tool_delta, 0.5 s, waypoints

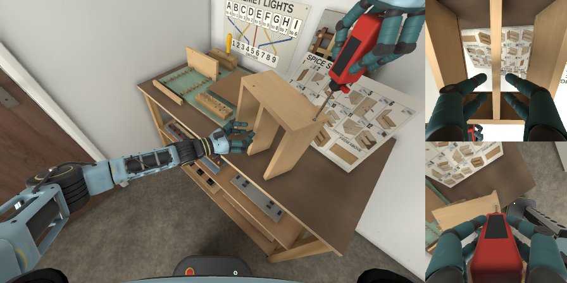R 265 156 318, -1 100 0, 15 1 -99, 29, tips 19 -22 129, 19 23 130, -19 26 130, -19 -25 130. L 118 450 388, 93 -1 38, -38 -1 93, 29, tips 19 22 131, 19 -23 131, -19 -23 131, -19 23 131. Base. Head 0 52. Camera 598, 0 79 62, 100 0 0

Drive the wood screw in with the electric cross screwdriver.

R501499508499500500485t500537478i500448459m500446458r503554456 L501500501500500500501t500500499i500499500m500500500r500500500 B500500500 E499500
